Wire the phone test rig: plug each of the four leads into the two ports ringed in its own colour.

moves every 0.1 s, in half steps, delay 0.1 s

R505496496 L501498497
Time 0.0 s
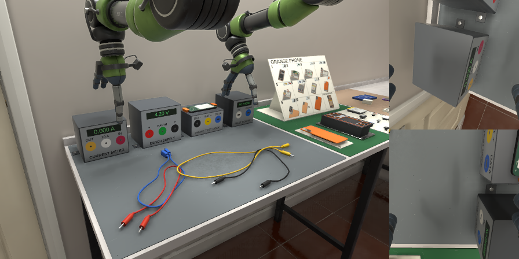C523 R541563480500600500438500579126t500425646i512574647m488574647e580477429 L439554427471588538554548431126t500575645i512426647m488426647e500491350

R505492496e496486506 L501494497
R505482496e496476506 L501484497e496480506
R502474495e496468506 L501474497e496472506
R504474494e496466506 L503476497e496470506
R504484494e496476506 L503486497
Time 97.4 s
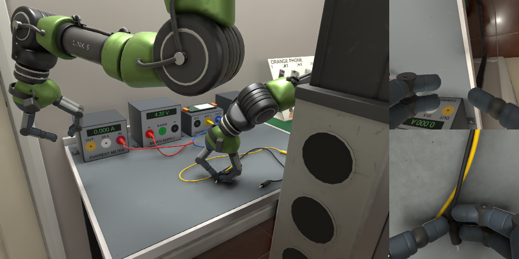C523 R516597400495600502594505466005t500487628i512507630m488511630e613508411 L424564387527595517408531475026t500522629i512479630m488479631e502512342

R479422539500560500500
R474440548500572500500
R471462551500578500500
R471482551502582499500
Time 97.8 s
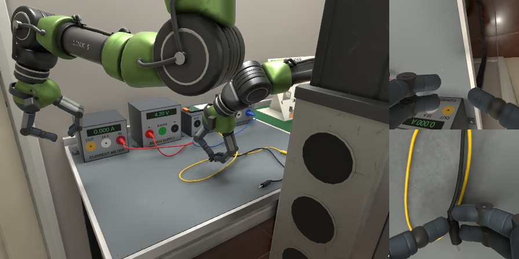C523 R512585408496600503573505432005t500487628i512507631m488511630e610509409 L424564387527595517408531475026t500522629i512479630m488479631e502512342

R472494553502584499500
R472498553502582499500
R471500555502582499500
R470500554502582499500
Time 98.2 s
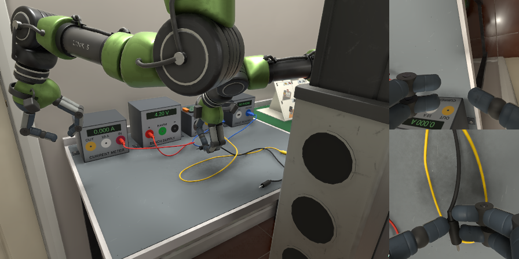C523 R508584416497600504538505408005t500487628i512507631m488511630e598512406 L424564387527595517408531475026t500522629i512479630m488479631e502512342

R470500554502582499500
R472498553502582499500
R472498553500582500500
R473498555500582500500
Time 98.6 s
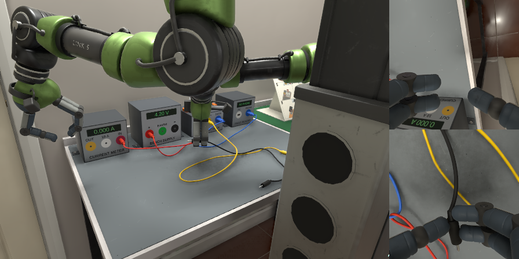C523 R503584425500600505491505401005t500487628i512507631m488511630e584512405 L424564387527595517408531475026t500522629i512479630m488479631e502512342

R473500555500582500500
R473500555501582497500
R472502553501582497500
R472510553502580499500
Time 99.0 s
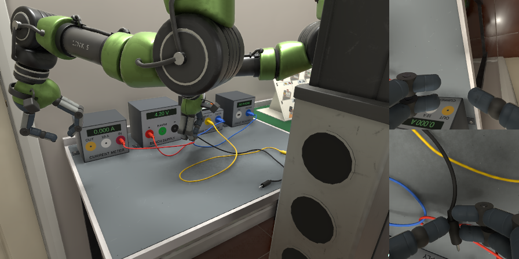C523 R498584435502600504445505416005t500487628i512507631m488511630e569511407 L424564387527595517408531475026t500522629i512479630m488479631e502512342

R474518552500576500500
R475524549500564500500
R479522543500548500500 L504498498
R483516533500528500500
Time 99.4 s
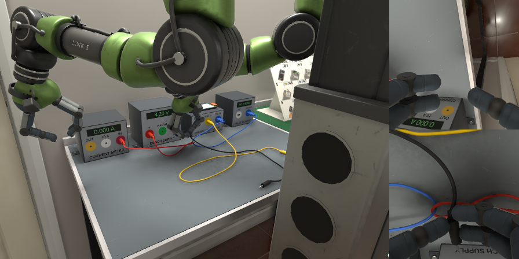C523 R493588444505600503414505449005t500487628i512507631m488511630e555507413 L424564387527595517408531475026t500522629i512479630m488479631e502512342

R490508522
R494502511
R500500504
hold
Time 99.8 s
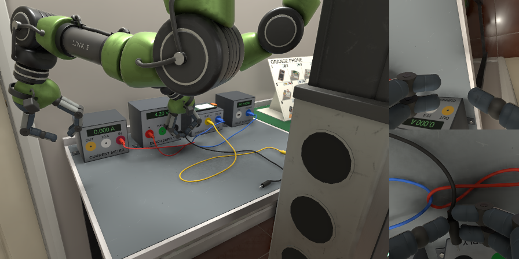C523 R491589447505600502411505454005t500487628i512507631m488511630e551505415 L424564387527595517408531475026t500522629i512479630m488479631e502512342

hold
R500500504t500508496i500493496m500493497
R497500508t500510494i500491495m500491496
R491498515500502500500
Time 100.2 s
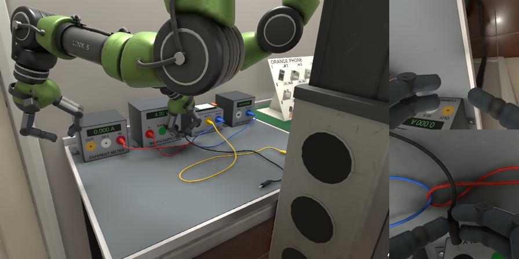C523 R490589448505600502411505454004t500488628i512506631m488511631e550505415 L424564387527595517408531475026t500522629i512479630m488479631e502512342

R490498517t500510494m500491495
R488498518t500510494
R490498517
R491498515
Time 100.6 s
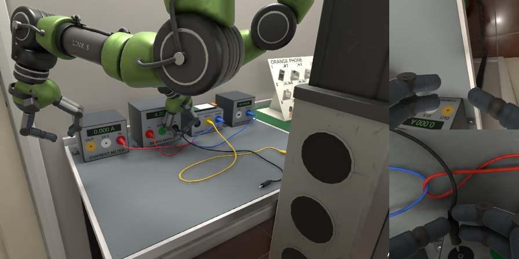C523 R488589451505600502411505455004t500488628i512507631m488511631e547503417 L424564387527595517408531475026t500522629i512479630m488479631e502512342

R495498513
R493498514
R494498516
R491498519
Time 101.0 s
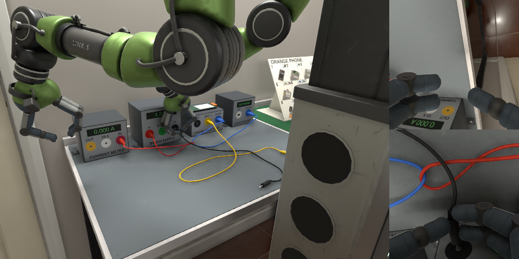C523 R487589453505600502411506454004t500488627i512506631m488511631e544502419 L424564387527595517408531475026t500522629i512479630m488479631e502512342

R488496522
R488496522
R486492523
R488492522
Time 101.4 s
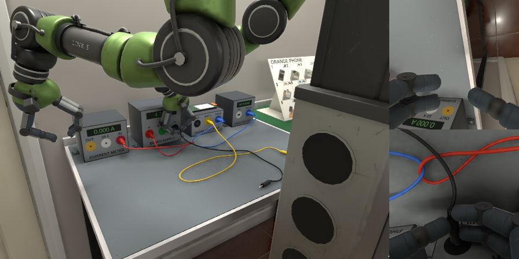C523 R486589455505600502411506454004t500488627i512506631m488511631e542500420 L425564386527595517408531475026t500522629i512479630m488479631e502512342

R489492520501502502500
hold
hold
R488490518t500514491i500488492m500487492
R487490521t500515490i500487492
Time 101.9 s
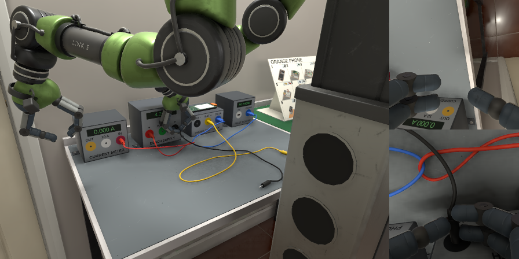C523 R486589455505600503412506453004t500488627i512506631m488511631e542500420 L425564386527595517408531475026t500522629i512479630m488479631e502512342

Rm500486492
R485490521
hold
hold
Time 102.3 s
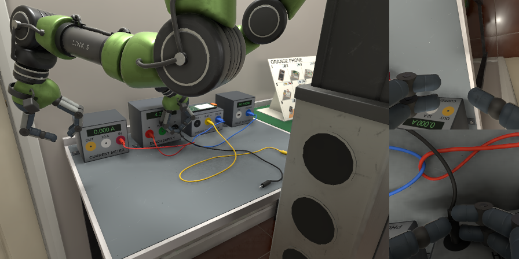C523 R486589455505600504412506453003t500489627i512506630m488511631e542500420 L425564386527595517408531475026t500522629i512479630m488479631e502512342

hold
R488492518
R491494515
R495496509
R499498503
R501498497
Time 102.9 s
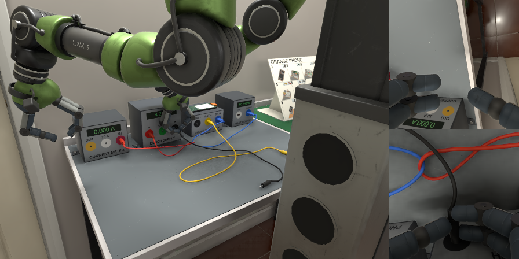C523 R486589455505600504412506453003t500489627i512506630m488511631e543501420 L425564386527595517408531475026t500522629i512479630m488479631e502512342

R505500496
R505500496
hold
hold
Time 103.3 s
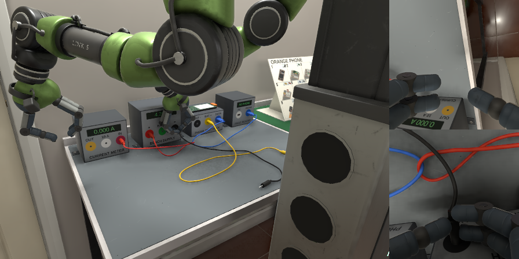C523 R486589455504600503411505454002t500489627i512506630m488511631e544501419 L424565387527595517408531475026t500522629i512479630m488479631e502512342

hold
hold
Rt500512492i500489492m500488492
Rt500503497i500499496m500497496
Rt500493502i500511500m500507499
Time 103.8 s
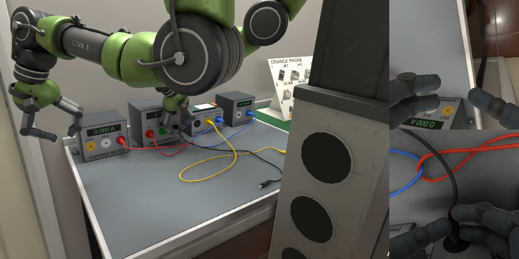C523 R486589455504600503411505454004t500488627i512508630m488512631e544501419 L424564387527595517408531475026t500522629i512479630m488479631e502512342

Rt500489503i500513500m500510500
Rt500489503i500515501m500510500
Ri500508501m500508501
Rt500498500m500503500
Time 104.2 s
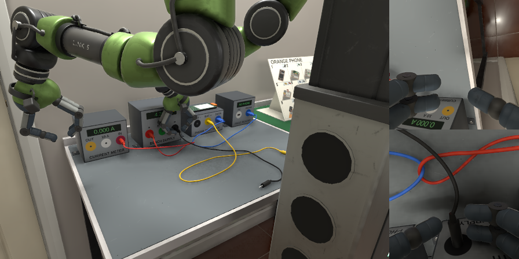C523 R486589454505600503411505455027t500478629i512521630m488521631e544501419 L424564387527595517408531475026t500522629i512479630m488479631e502512342

hold
Rm500499500
R500498500i500499500
R500496500
R502490499
R507482495500498500500
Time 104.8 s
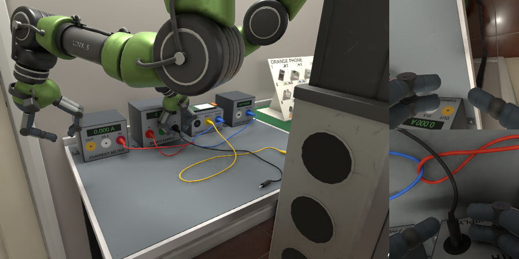C523 R486589454505600503411505455026t500477629i512521631m488521631e544501419 L424564387527595517408531475026t500522629i512479630m488479631e502512342

R512472486500496500500
R525470472500486500500
R544474455500474500500
R561480440499458503500
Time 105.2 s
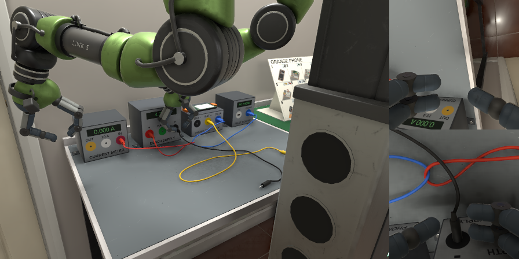C523 R489585451505600503414505449026t500477629i512521631m488521631e551505416 L424565387527595517408531475026t500522629i512479630m488479631e502512342

R574488428499446503500
R581494423499440503500
R582498420498436501500
R582500420498436501500
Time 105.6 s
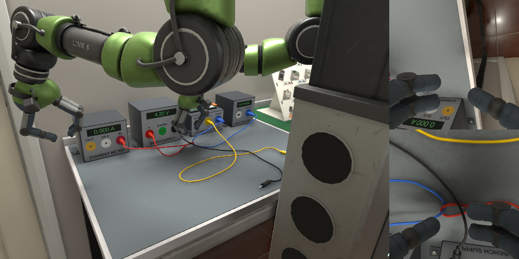C523 R501583438502600503436504424026t500477629i512521631m488521631e572511407 L424564387527595517408531475026t500522629i512479630m488479631e502512342

R582500420496434502500
R583500420496434502500
R583500420496434502500
R583500418498436501500
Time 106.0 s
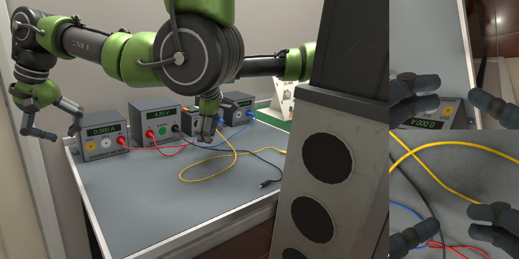C523 R517583423500600502474502403026t500477629i512521631m488521631e594512405 L424564387527595517408531475026t500522629i512479630m488479631e502512342

R581500419498436501500
R581500419496436500500
R582500420496434500500
R582500420496434500500
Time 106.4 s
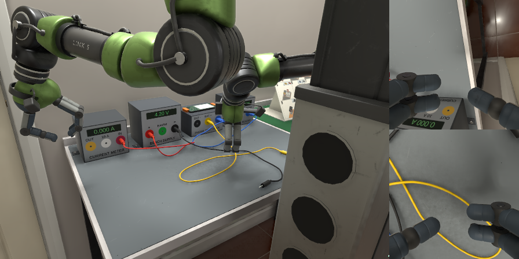C523 R528583411500600501507501400026t500477629i512521631m488521631e612509411 L425564387527595517408531475026t500522629i512479630m488479631e502512342

R582502420496434500500
R578508422496438500500
R573518426495440498500
R563524437497450497500
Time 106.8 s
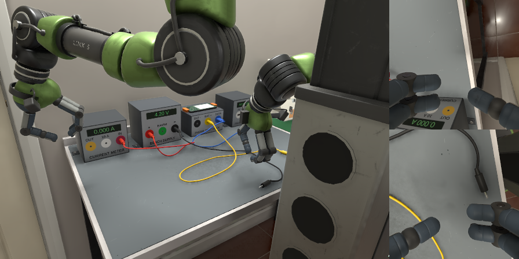C523 R542584398500600500543500410026t500477629i512521631m488521631e619504426 L425564387527595517408531475026t500522629i512479630m488479631e502512342

R547524452497462499500
R530518468497478499500
hold
hold
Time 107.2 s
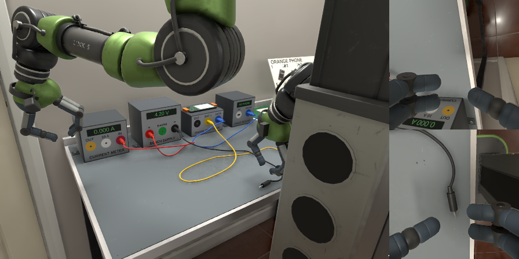C523 R548587391501600499558499419026t500477629i512521631m488521631e616503434 L424564387527595517408531475026t500522629i512479630m488479631e502512342

R501502497
R502500499500500500500
hold
R500500500
Rt500504500i500497500m500496500
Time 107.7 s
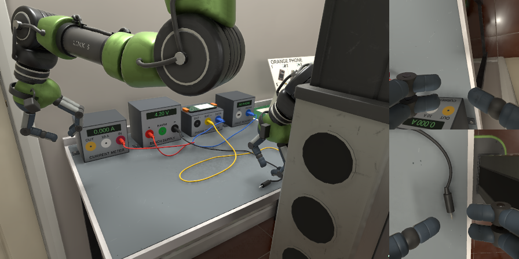C523 R548588391501600498559498419026t500477629i512521631m488521631e616503434 L425564387527595517408531475026t500522629i512479630m488479631e502512342

R501506502500498500500t500504498i500497499m500497499
R503514503500494500500t500503500i500497500m500497500
R505528507500490500500t500504498i500496499m500496499
R506540510500488500500t500509495i500492497m500492497
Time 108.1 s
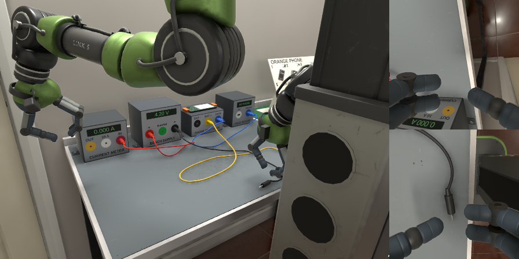C523 R548590392501600498561498421019t500482628i512517630m488517630e616502434 L425564387527595517408531475026t500522629i512479630m488479631e502512342

R507546512500488500500t500501500i500499500m500499500
R506544510500490500500t500497503i500503501m500502501
R502536506500492500500i500504502m500504502
R501530502
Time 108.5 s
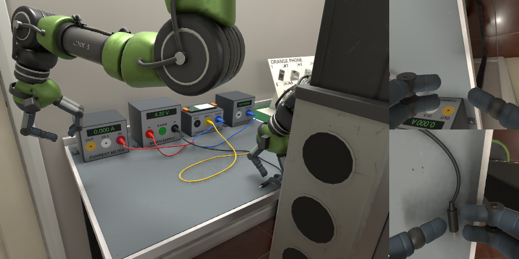C523 R549597394501600498566498425017t500482629i512517630m488516630e617503433 L425564387527595517408531475026t500522629i512479630m488479631e502512342

R500522500
R499514498
R499508498
R501504497
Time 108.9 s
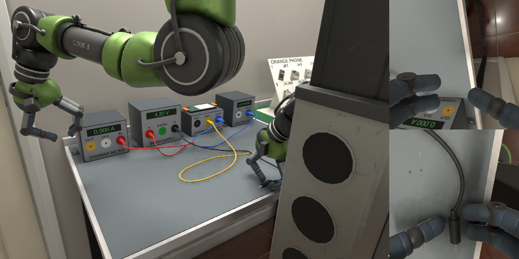C523 R549600394501600499566498425018t500482629i512517631m488517631e616503433 L425564387527595517408531475026t500522629i512479630m488479631e502512342

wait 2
Rt500503501i500496500m500496500
Rt500504501i500495500m500495500
R501504497i500495500m500495500
Rt500504501i500495500m500495500
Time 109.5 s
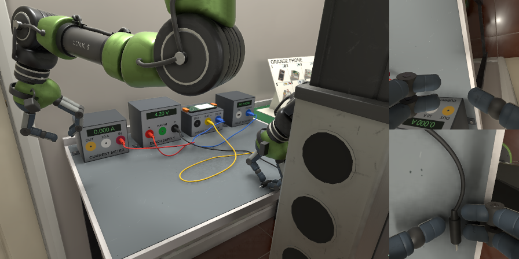C523 R549600394501600499566499425011t500485629i512513631m488513631e616503433 L424564387527595517408531475026t500522629i512479630m488479631e502512342

Rt500504501i500495500m500495500
Rt500504501i500495500m500501500
Rt500499500i500495500m500501500
Ri500494499
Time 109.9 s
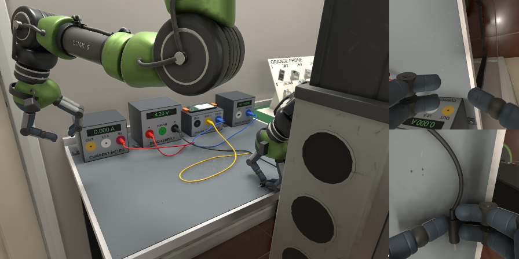C523 R549600394501600499566499425007t500486630i512509631m488512631e616503433 L424564387527595517408531475026t500522629i512479630m488479631e502512342

Rt500501499i500499498m500498499
Rt500505498i500498498m500496498
Rt500508497i500496497m500494497
Rt500508496i500495497m500494497
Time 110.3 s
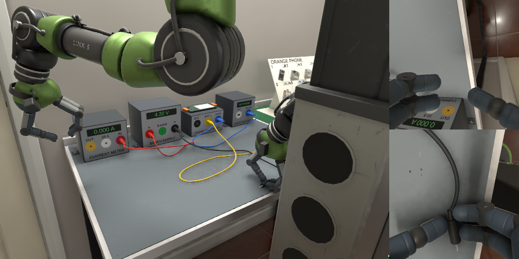C523 R549600394501600499566498425006t500486628i512508630m488511630e616503432 L425564387527595517408531475026t500522629i512479630m488479631e502512342

hold
Rt500507497
hold
hold
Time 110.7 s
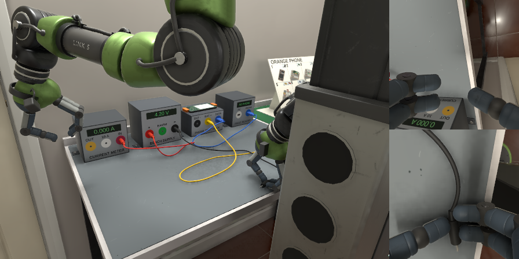C523 R549600394501600499566498425005t500488628i512508630m488511630e616503432 L425564387527595517408531475026t500522629i512479630m488479631e502512342

R501498497
R502490499500502500500
R498468505500506500500
R493446514501514502500
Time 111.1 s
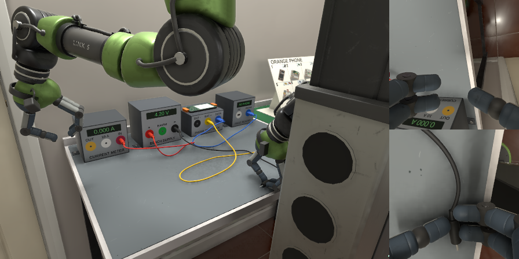C523 R549599394501600498566498424004t500488628i512508630m488511630e617503433 L425564387527595517408531475026t500522629i512479630m488479631e502512342

R483428531503526501500
R474424548503538501500
R462436564503552501500
R455456575503562501500
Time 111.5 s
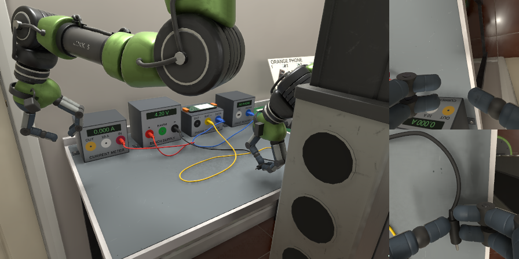C523 R545587401500600499550499413004t500488628i512508630m488511630e624502427 L425564387527595517408531475026t500522629i512479630m488479631e502512342

R451476585503570501500
R449490591504574500500
R446496594504576500500
R443500593504576500500
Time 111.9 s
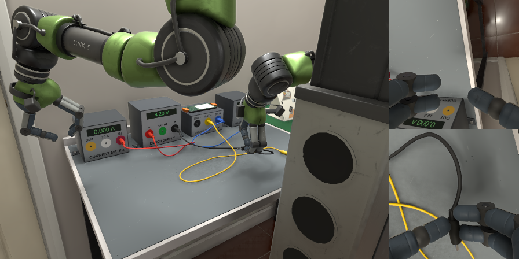C523 R536584416500600500510500401004t500488628i512508630m488511630e621506410 L425564387527595517408531475026t500522629i512479630m488479631e502512342

R446500594504576500500
R446500594506576500500
R446500594506576498500
R445500592506576498500
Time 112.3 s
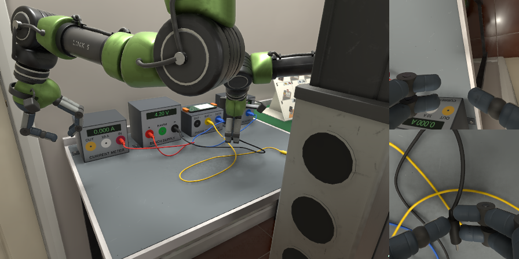C523 R527584432500600502466502406004t500488628i512508630m488511630e605511402 L424564387527595517408531475026t500522629i512479630m488479631e502512342

R445502592504576498500
R445504592504574498500
R448512589504570498500
R453518585503564497500
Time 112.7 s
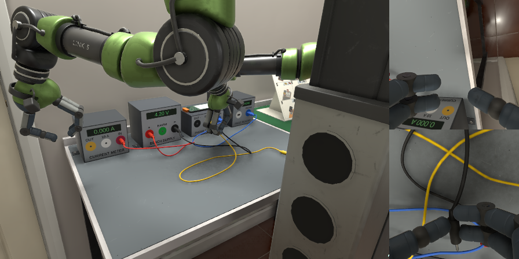C523 R517585450503600503426504433004t500488628i512508630m488511630e584512406 L424564387527595517408531475026t500522629i512479630m488479631e502512342

R460524571503552497500
R467522557502536499500
R479516537502520499500
R488508522
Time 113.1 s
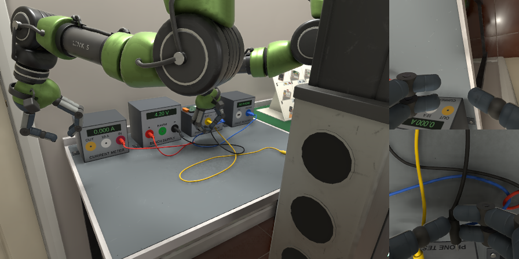C523 R512589459505600503414505449004t500488628i512508630m488511630e569511413 L424564387527595517408531475026t500522629i512479630m488479631e502512342

hold
R500500504
hold
hold
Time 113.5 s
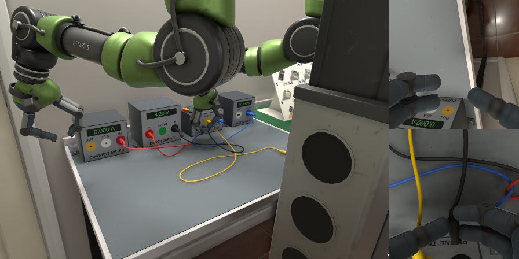C523 R511589460505600503414506450004t500488628i512508630m488511630e568510414 L424564387527595517408531475026t500522629i512479630m488479631e502512342

hold
R499500503t500509495i500492496m500492496
R496498506501498502500t500510494i500491495m500491495
R491498515t500510494
R490498517t500510494
